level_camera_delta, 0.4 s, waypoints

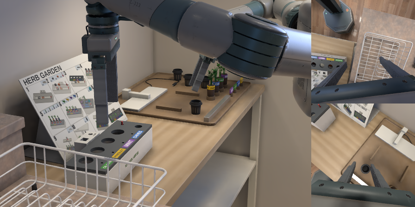R 139 572 1831, -36 93 -4, -8 1 100, 57. L -111 364 1021, 0 100 0, -7 0 -100, 128. Base. Camera 697, -1 33 94, 100 2 0

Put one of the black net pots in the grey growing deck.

R512532517501499502500 L499501500500500500500 B500500500
